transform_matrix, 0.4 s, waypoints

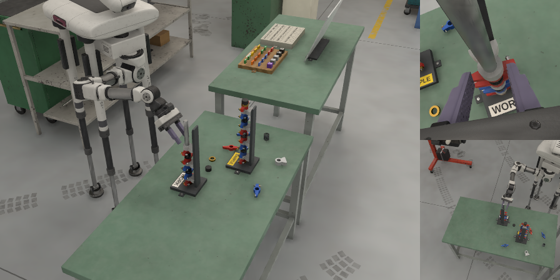R 847 -169 246, 69 14 -71, 21 -98 1, 40. Base. Camera 2112 -1123 1354, -61 54 -58, 67 74 -2
matrix: 0.691 0.211 0.692 0.847 0.153 -0.978 0.145 -0.169 0.707 0.006 -0.707 0.246; gripper: 0.040
base: 0.000 0.000 0.000

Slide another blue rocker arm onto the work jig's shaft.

matrix: 0.687 0.227 0.691 0.799 0.166 -0.974 0.156 -0.171 0.708 0.007 -0.706 0.252
